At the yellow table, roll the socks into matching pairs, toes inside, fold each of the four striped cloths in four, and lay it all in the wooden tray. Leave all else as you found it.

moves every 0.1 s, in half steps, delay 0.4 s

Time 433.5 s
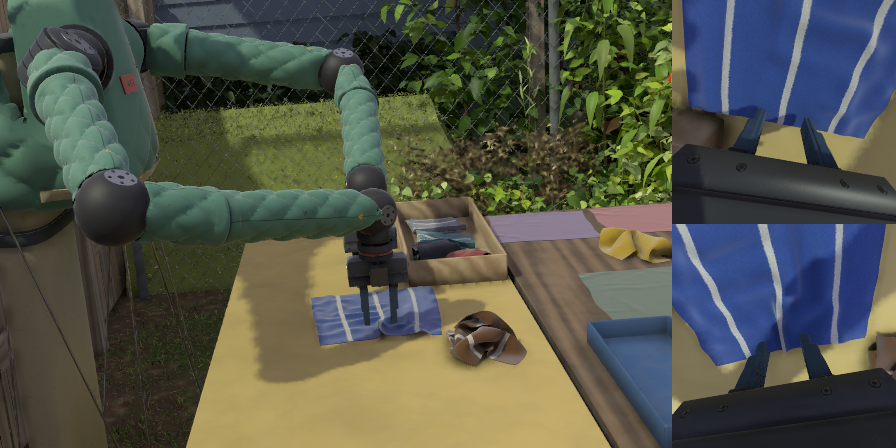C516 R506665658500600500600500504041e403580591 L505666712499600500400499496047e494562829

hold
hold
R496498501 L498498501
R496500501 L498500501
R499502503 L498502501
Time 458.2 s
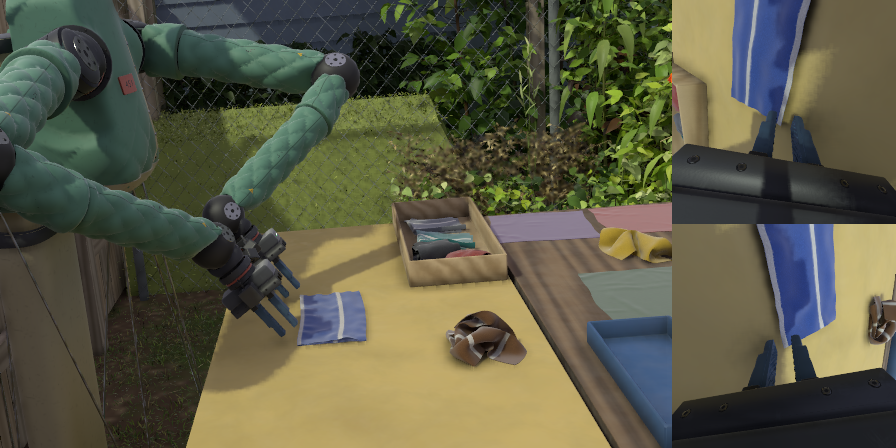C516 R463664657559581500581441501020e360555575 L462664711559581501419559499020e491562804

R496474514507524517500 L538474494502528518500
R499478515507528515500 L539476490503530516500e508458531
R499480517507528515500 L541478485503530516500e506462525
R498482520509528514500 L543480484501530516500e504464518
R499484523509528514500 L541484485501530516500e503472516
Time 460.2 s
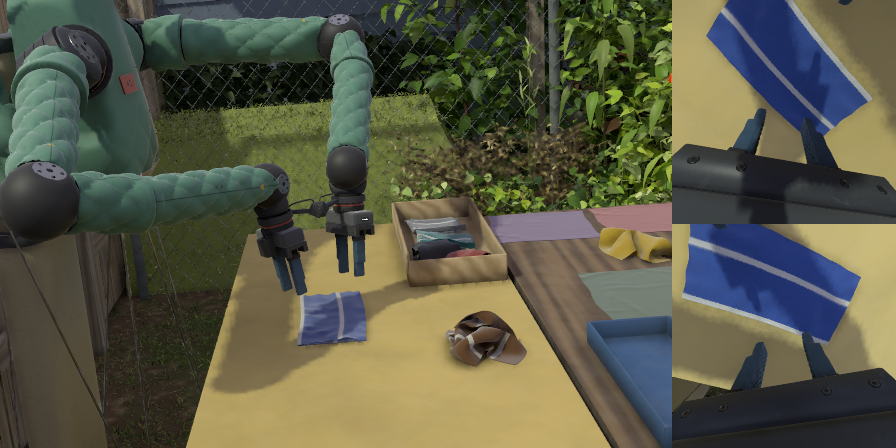C516 R466652676515599498552490415046e379573581 L494652694495599486448509585046e496541817

R510512520506532498500 L495510485503534501500
R512514517504532499500 L495514485503534501500
R512516517504532499500 L494514487504532501500
R509514514504526499500e516522516 L495512491503526501500
R506508511502518499500 L496508495503518501500
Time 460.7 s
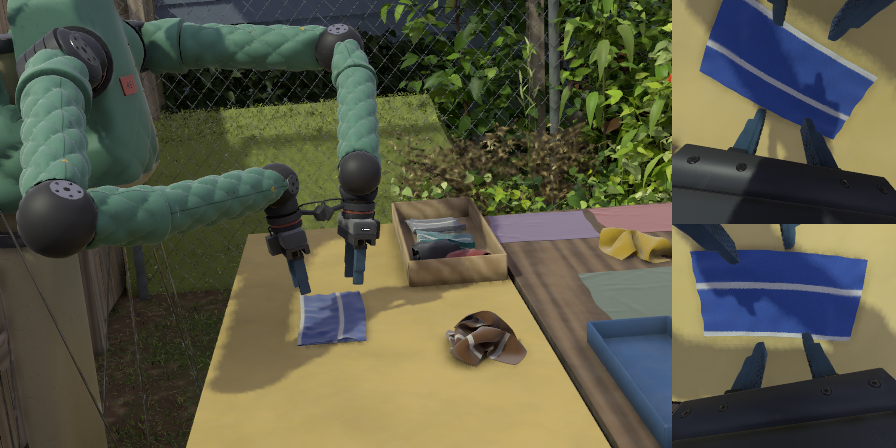C516 R469654682515599501525497403046e383581585 L495654689487599494475503597046e494546809

R502502508499510498500 L497502497
L496500501500504500500
R498496501500500500500
hold
hold
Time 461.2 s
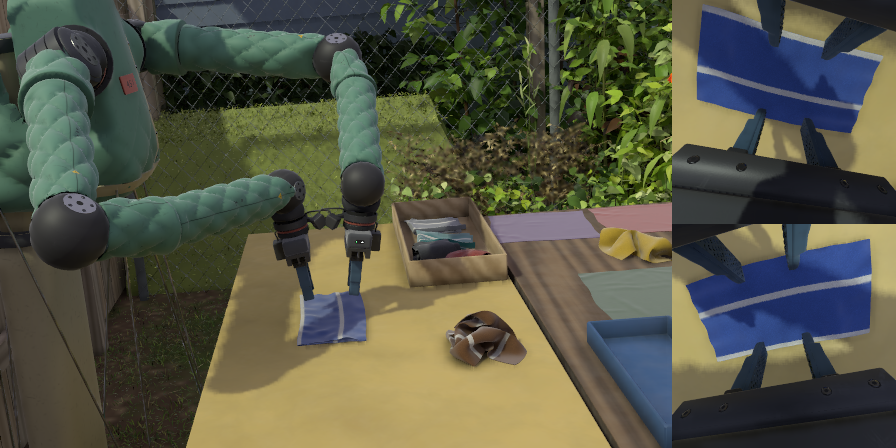C516 R472658685515599500502500400046e386587588 L494657686484599500498500600046e493551802

R499504503 L498504501
R499514503 L498514501
R499524503 L498524501e492524482
R498528501 L498530501
R498530501502500499500 L498530501500498500500
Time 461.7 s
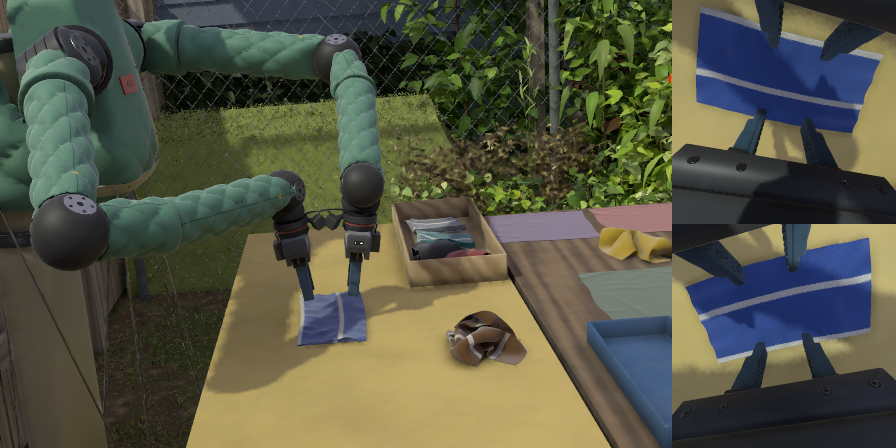C516 R472658685515599500501500400046e386588588 L494658686484599500499500600046e493551802

R498532501 L498532501
R499524503 L498524501
R499514503 L496516501499500498500
R499506503
R498500501
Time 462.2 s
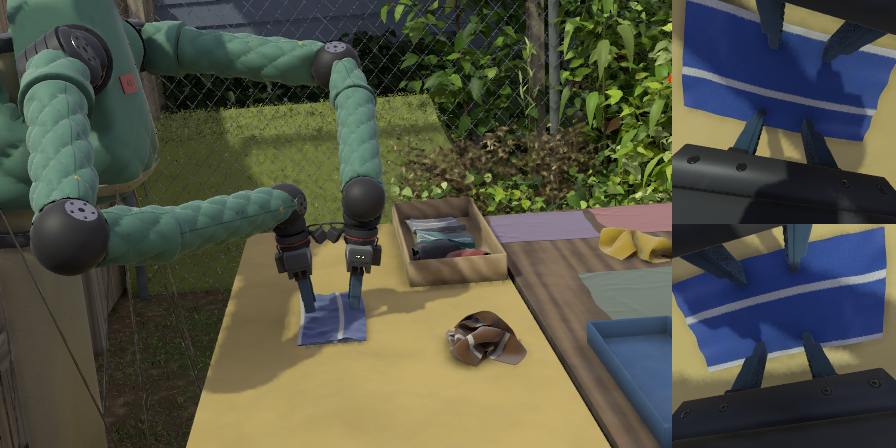C516 R472665685515599501501500400046e386590589 L494665685484599500498500600046e492555800

hold
L498498501
R499498503
R499500503 L499500503
R499502503 L497500503
R499502503 L497502503
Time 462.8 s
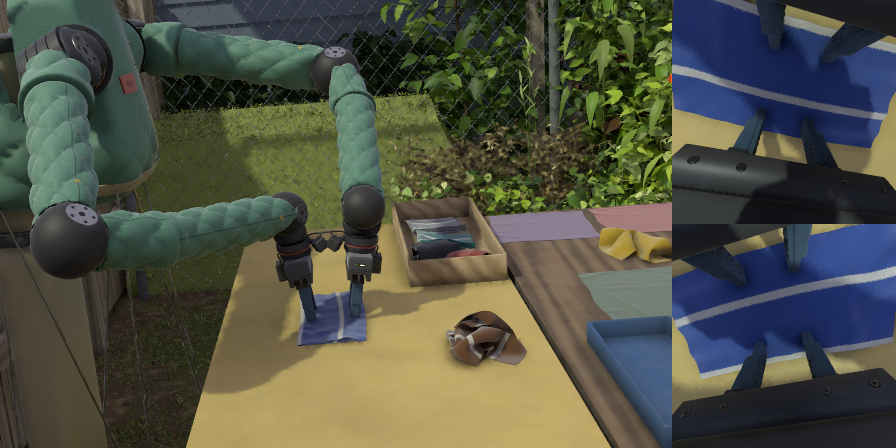C516 R472669685515599501502501400046e385591589 L494669685485599499498500600046e491558799

R499502503 L496502501
hold
hold
hold
hold
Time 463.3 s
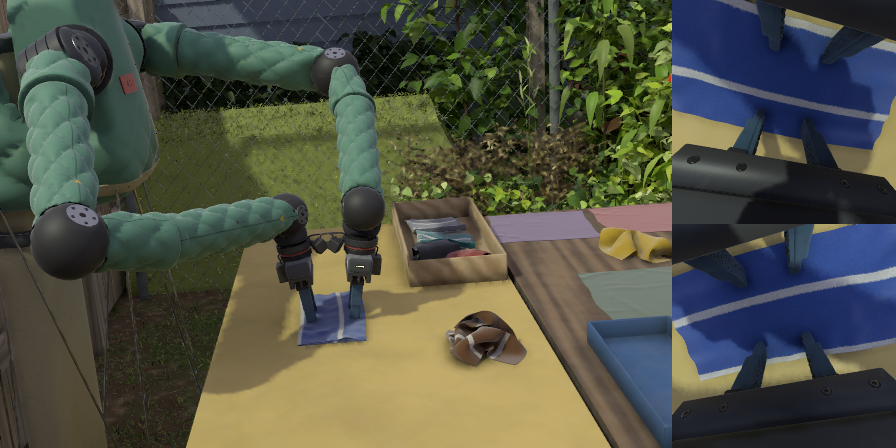C516 R473669685515599501502501400046e385592590 L494669685485599500498500600046e491559799

L499500503
R499500503
R499502503 L497502503
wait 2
R498502501500502500490 L498502501500500500490
R498502501500502500490 L499502503500500500490
R499502503500500500490 L497502503500500500490
R499502503500498500490 L497502503500500500490
R499502503500500500490 L499502503500500500490
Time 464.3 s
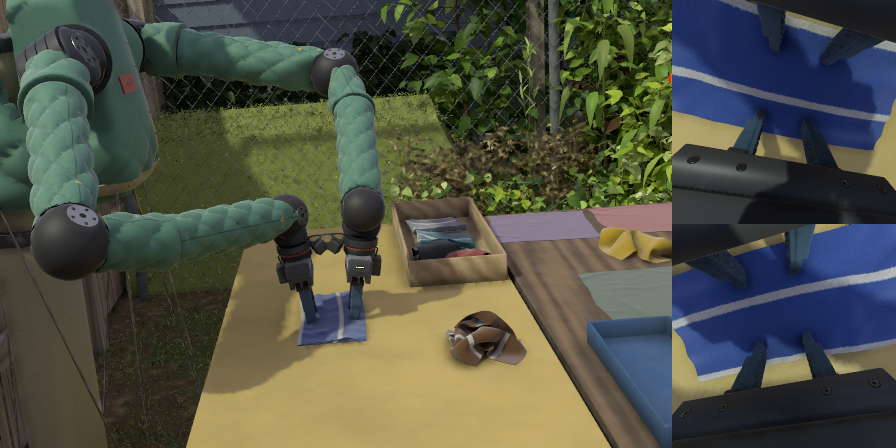C516 R473670685515599501502500400046e385592590 L494670685485599499498500600046e491559799

R498502501500500500490 L499502503501500502490
R498502501500500500490 L497502503501500502490
R498502501500500500491 L497502503500500500490
R499502503499500498492 L499502503500500500490
R499502503499500498494 L499502503500500500491
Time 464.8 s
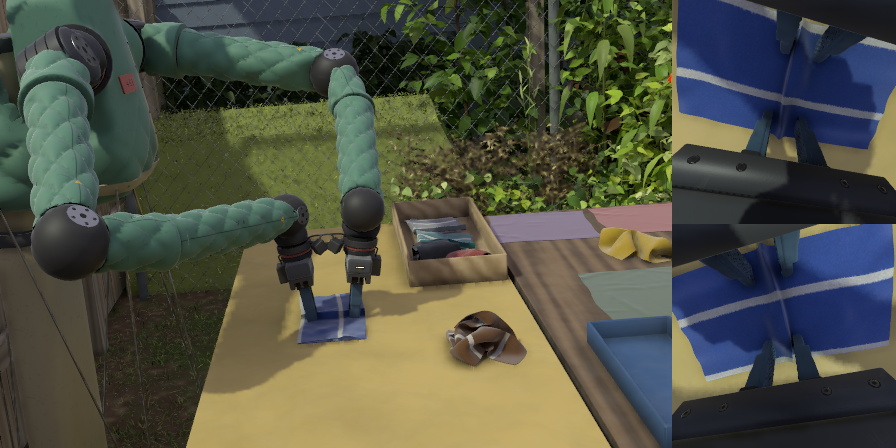C516 R473670685515599500501500400025e385592590 L494670685485599500498500600027e491559799

R499502503500500500495 L499502503500500500492
R498502501500500500495 L499502503500500500495
L497502503500500500495
hold
hold
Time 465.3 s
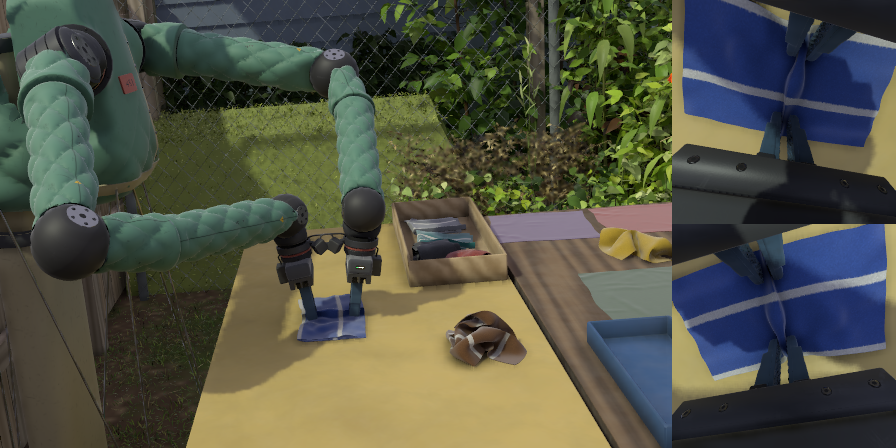C516 R473670685516599500501500400010e385592590 L494670685485599500499500600010e491559799

L499502503
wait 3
R499504503
hold
hold
R496502501 L499504503
hold
hold
R498490501 L497490503
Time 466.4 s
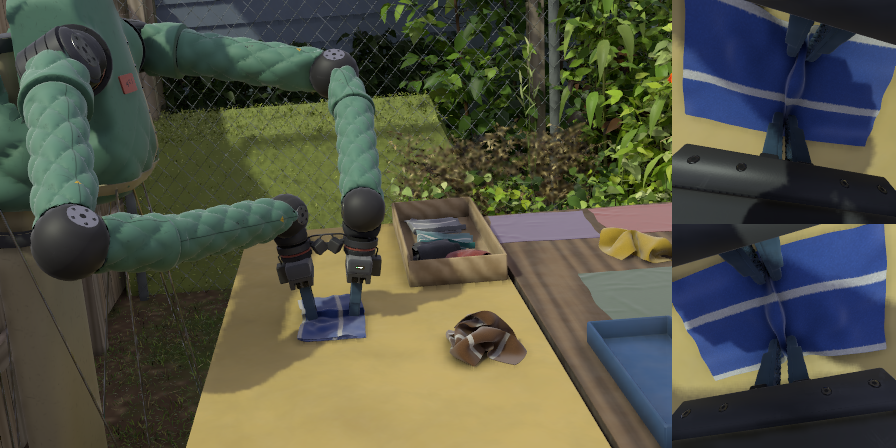C516 R473670685516599500501500400010e385593590 L494670685485599500499500600006e491559799

R499476503 L497476503
R499458503 L499458503
R497446503 L499446503
R496438501 L497438503e504472499
R499440503 L497440503e503472497
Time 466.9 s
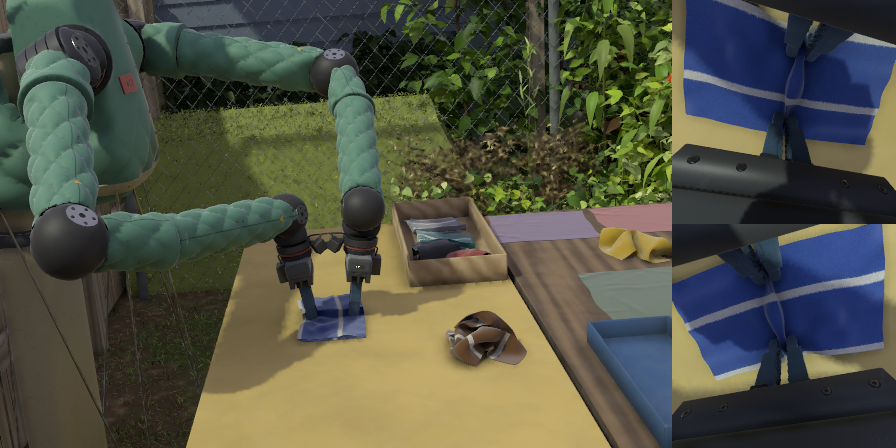C516 R473669685516599500501500400009e385592590 L494669685485599500499500600006e491559799

R500440500501500502500 L499440503e503474501
R499442503 L499444503e501480504
R501442502 L499442503e501478504
R499442503 L497442503e501478497
R497442503 L497442503e501478502
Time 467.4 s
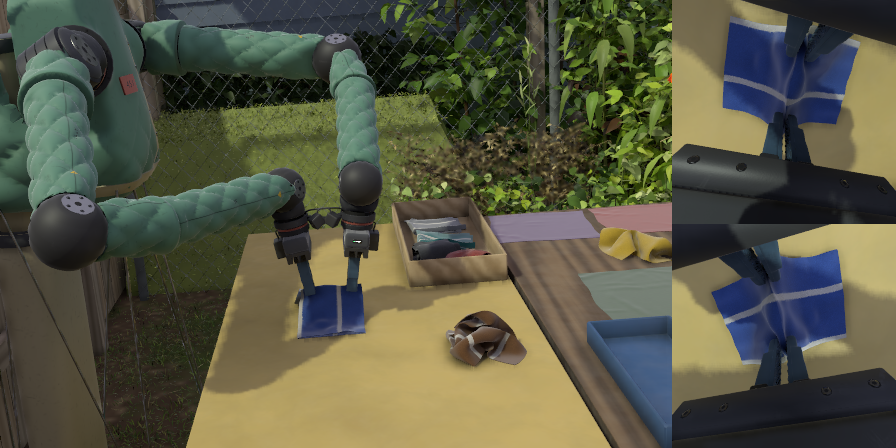C516 R473657685516599500501500400009e386588588 L494657685485599500499500600006e493551801

R498444501 L496442501498500501500e501478502
R498454501 L499454503
R499470503 L499470503
R499482503 L499482503
hold
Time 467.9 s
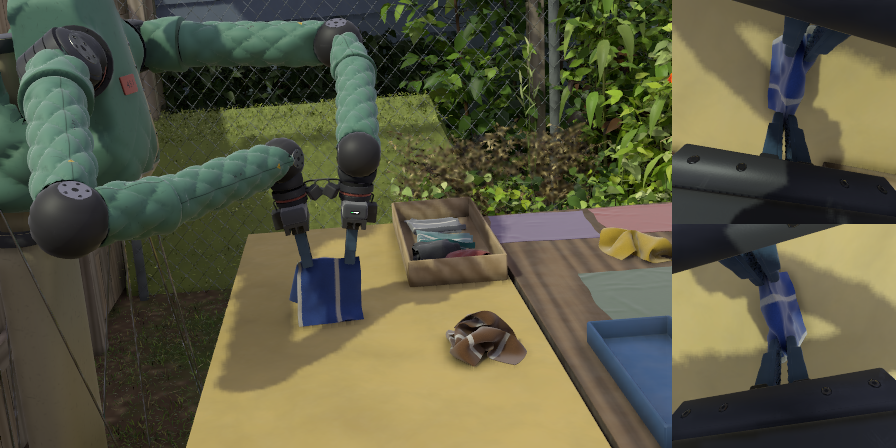C516 R473642685515599501501501400009e387582586 L494642685485599500499500600006e494542804

hold
hold
hold
hold
hold
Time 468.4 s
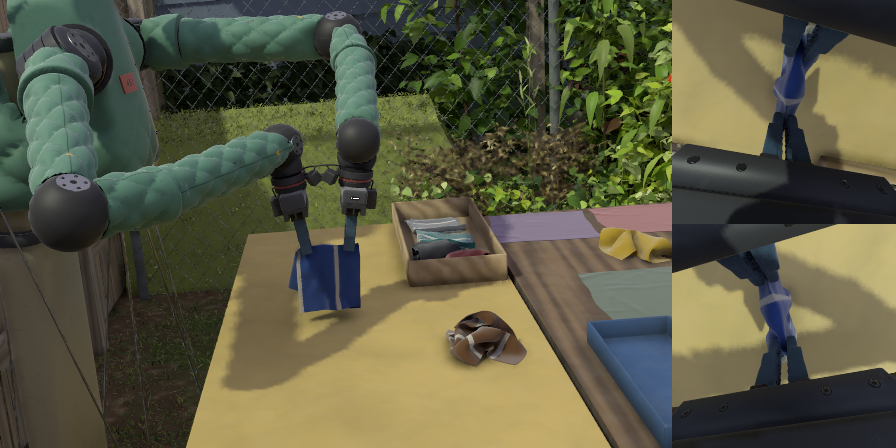C516 R473635685515599501501500400009e388580585 L494635685484599499499500600006e494538805

hold
hold
hold
hold
hold
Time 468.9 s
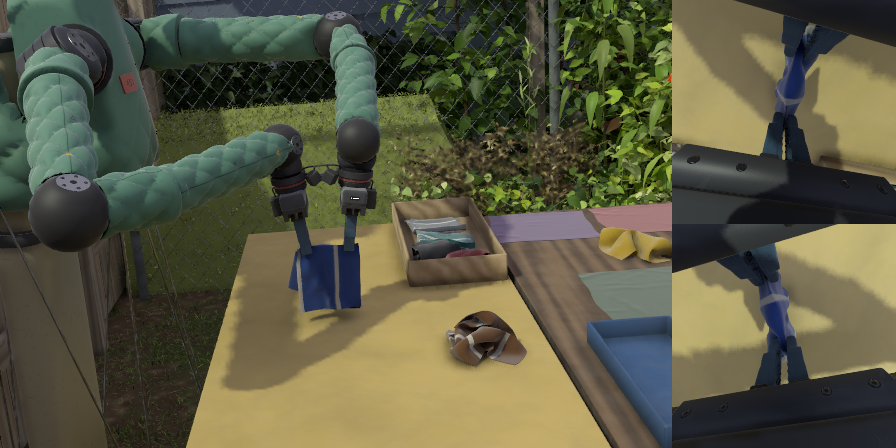C516 R473635685515599501501500400009e388580585 L494635685484599499499500600006e494538806

hold
hold
hold
hold
hold
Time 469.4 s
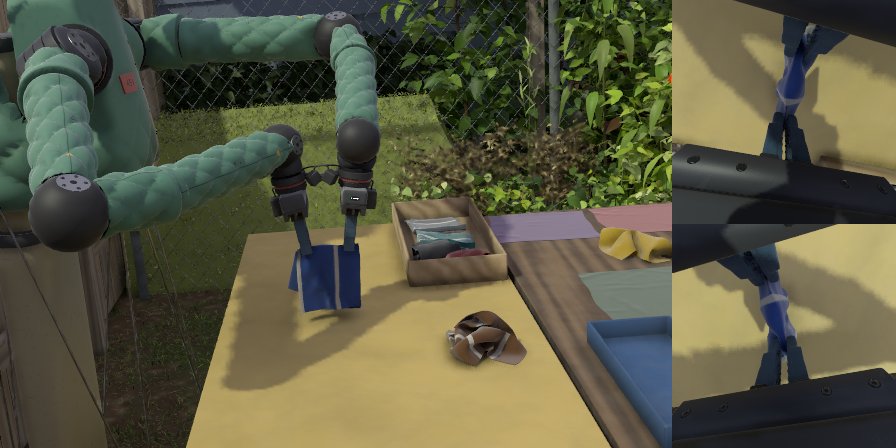C516 R473635685515599501501500400009e388580585 L494635685484599499499500600006e494538805

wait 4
R504486511498492501500 L503486516500492500500
R511474522498484501500 L508474533500482500500
R519464534500474500500 L516462551499474498500
R524458543500468500500 L521456565500468500500
R527458546500466500500 L524456568500466500500e506470559
